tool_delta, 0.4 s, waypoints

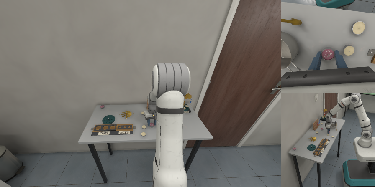R 82 604 556, 0 100 -1, -97 0 -23, 37. Camera 625, 0 52 85, 100 0 0

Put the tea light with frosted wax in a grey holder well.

R492554463500500497499
